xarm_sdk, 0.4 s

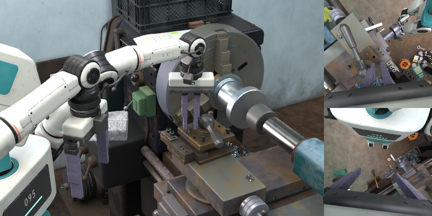R 304 28 383, 0 0 -100, 0 100 0, 128. L 409 488 273, 0 0 -100, -95 -31 0, 20. Camera 785 -868 1113, -28 83 -49, 95 32 -1
right.set_servo_cartesian([303.7, 28.0, 383.0, -180.0, 0.0, -180.0])
right.set_gripper_position(850)
left.set_servo_cartesian([409.0, 487.5, 273.4, 179.9, 0.0, -72.1])
left.set_gripper_position(132)

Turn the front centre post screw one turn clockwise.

right.set_servo_cartesian([303.6, 27.9, 383.0, -180.0, 0.0, -180.0])
left.set_servo_cartesian([408.9, 487.4, 279.5, 179.9, 0.0, -72.2])
left.set_gripper_position(128)
